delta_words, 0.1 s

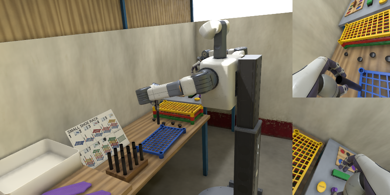R 427 479 2088, 0 100 0, -67 0 74, 60, tips 15 9 124, 24 84 125, 6 84 125, -10 40 66, -21 39 60. L 28 628 1683, -1 100 0, 15 0 -99, 14, tips 15 -32 124, 24 -62 125, 6 -60 125, -10 -43 56, -22 -41 51. Base. Camera 848, -3 30 95, 100 10 0

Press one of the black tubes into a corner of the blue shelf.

R left 1 up 1 near 1 tipaway 0 open 1t500500500i500501500m500501500r500500499l500500500 L left 1 near 1 tipaway 0 close 14t501485495i499508498m500507497r500500500l500500500 B500469500
